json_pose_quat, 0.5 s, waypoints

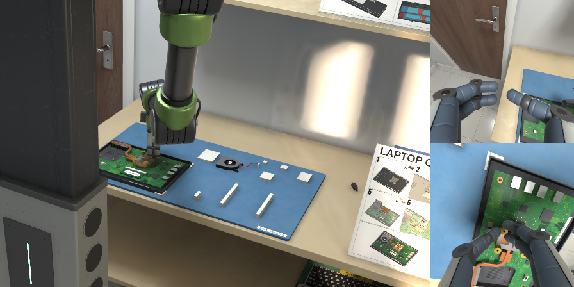R 501 73 898, -5 -2 -100, -92 -38 5, 4, tips 0 -11 147, 12 9 147, -12 10 147. L 461 371 1147, 71 15 -68, 18 -98 -2, 12, tips 0 15 129, 12 -14 130, -12 -14 131. Base. Camera -997 -737 1854, 82 33 -47, 41 -91 7
{"right": {"position": [0.501, 0.073, 0.898], "rotation": [0.023, 0.830, -0.556, -0.014], "gripper": 0.004, "thumb": [0.000, -0.011, 0.147], "index": [0.012, 0.009, 0.147], "middle": [-0.012, 0.010, 0.147]}, "left": {"position": [0.461, 0.371, 1.147], "rotation": [0.046, -0.914, -0.079, -0.394], "gripper": 0.012, "thumb": [0.000, 0.015, 0.129], "index": [0.012, -0.014, 0.130], "middle": [-0.012, -0.014, 0.131]}, "base": [0.000, 0.000, 0.000]}

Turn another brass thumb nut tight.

{"right": {"position": [0.499, 0.070, 0.898], "rotation": [0.016, 0.466, -0.884, -0.020], "gripper": 0.000, "thumb": [0.000, -0.002, 0.143], "index": [0.012, 0.005, 0.146], "middle": [-0.012, 0.005, 0.145]}, "left": {"rotation": [0.047, -0.918, -0.077, -0.387], "middle": [-0.012, -0.014, 0.130]}}
